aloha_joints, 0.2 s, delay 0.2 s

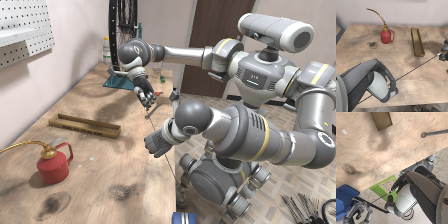R joints 92 60 -68 96 -60 79 -21, 598 -178 1088, 31 91 -28, -47 -11 -87, 5, tips 14 27 90, 15 52 92, 5 37 62, -9 34 55, -18 33 50. L joints 95 16 -70 67 94 -80 39, 644 -54 1046, -59 -32 -74, -79 42 45, 0, tips 15 -33 90, 16 -43 91, 6 -37 57, -8 -34 51, -18 -34 47. Torso joints 222. Camera 938 215 1413, -64 -55 -54, -71 69 13
[1.661, 0.273, -1.213, 1.169, 1.646, -1.388, 0.677, 0.00, 0.015, -0.033, 0.090, 0.016, -0.043, 0.091, 0.006, -0.037, 0.057, -0.008, -0.034, 0.051, -0.018, -0.034, 0.047, 1.611, 1.043, -1.190, 1.680, -1.051, 1.385, -0.370, 0.06, 0.014, 0.027, 0.090, 0.015, 0.052, 0.092, 0.005, 0.037, 0.062, -0.009, 0.034, 0.055, -0.018, 0.033, 0.050, 0.222]

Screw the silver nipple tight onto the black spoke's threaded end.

[1.661, 0.273, -1.213, 1.168, 1.646, -1.387, 0.677, 0.00, 0.016, -0.035, 0.089, 0.016, -0.040, 0.089, 0.005, -0.037, 0.057, -0.008, -0.035, 0.051, -0.018, -0.034, 0.047, 1.567, 1.203, -1.212, 2.021, -1.573, 0.993, -0.722, 0.06, 0.014, 0.027, 0.090, 0.015, 0.052, 0.092, 0.005, 0.036, 0.062, -0.009, 0.034, 0.055, -0.018, 0.033, 0.050, 0.222]
